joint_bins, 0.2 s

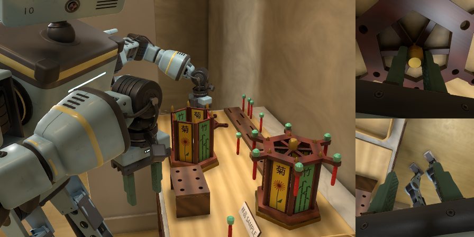R joints 109 50 -76 121 96 -102 99, 411 -218 265, 0 0 -100, -48 -88 1, 52. L joints 123 105 -126 96 -96 66 -132, 261 644 40, 0 -1 -100, 82 -57 0, 23. Torso joints 452. Base. Camera 692 -734 683, -34 85 -40, 93 35 -3

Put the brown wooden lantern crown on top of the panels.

128 128 128 128 128 128 128 120 126 136 152 138 127 150 127 0 128 128 128 128
